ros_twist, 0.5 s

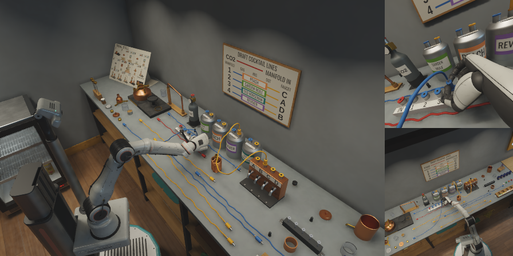R 713 455 851, -3 82 -57, 99 8 6, 2, tips 28 49 152, 27 80 155, 9 64 89, -15 60 80, -31 59 72. Base. Camera 446 -939 2029, 13 78 -61, 98 -21 -6

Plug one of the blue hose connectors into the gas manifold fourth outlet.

twist: {linear: {x: 0.002, y: 0.000, z: 0.012}, angular: {x: 0.00, y: 0.00, z: 0.00}}
gripper: {position: 0.000}
thumb: {thumb_x: -0.002, thumb_y: -0.030, thumb_z: 0.020}
index: {index_x: -0.007, index_y: 0.030, index_z: 0.024}
middle: {middle_x: 0.000, middle_y: 0.000, middle_z: 0.000}
ring: {ring_x: 0.000, ring_y: 0.000, ring_z: 0.000}
little: {little_x: 0.000, little_y: 0.000, little_z: 0.000}
cmd_vel: {linear: {x: 0.000, y: 0.000}, angular: {z: 0.000}}
